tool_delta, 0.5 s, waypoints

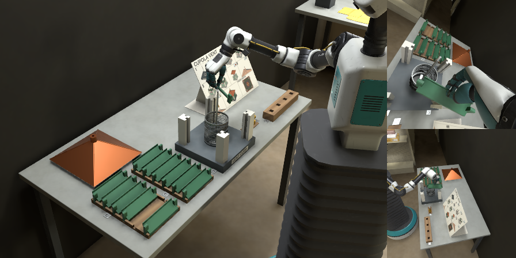R 108 956 1660, 4 100 4, -85 6 -53, 0, tips 15 41 125, 24 54 125, 6 54 125, -10 42 56, -22 41 51. Base. Camera 1222, 0 58 81, 100 -1 0

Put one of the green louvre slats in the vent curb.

R549471526498507457500t501512496i498494498m500496498r500500500l500500500 B500500500
